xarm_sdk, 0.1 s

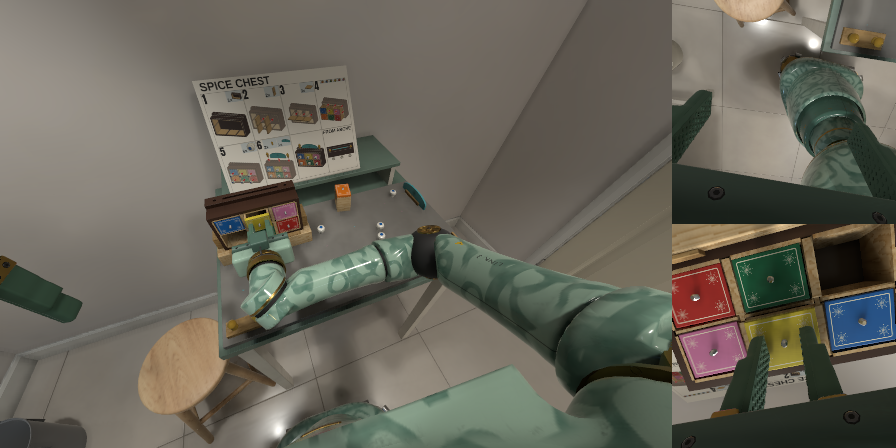R 532 57 947, 97 8 -21, -9 100 0, 26. L 307 275 1125, 0 0 -100, 0 -100 0, 110. Base. Head -16 48. Camera 152 -21 1346, 64 -18 -74, -27 -96 0
right.set_servo_cartesian([532.4, 57.2, 947.3, -179.7, 78.1, -174.8])
right.set_gripper_position(201)
left.set_servo_cartesian([306.7, 274.6, 1125.4, 179.9, 0.0, 0.2])
left.set_gripper_position(850)
base.move(0.0, 0.0, 0.0)
head.move(-15.7, 48.1)

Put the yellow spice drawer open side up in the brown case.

right.set_servo_cartesian([548.9, 59.1, 947.8, -179.7, 78.1, -174.8])
left.set_servo_cartesian([307.0, 274.7, 1125.3, 179.9, 0.0, 0.2])
base.move(0.0, 0.1, 0.0)
head.move(-15.5, 48.2)
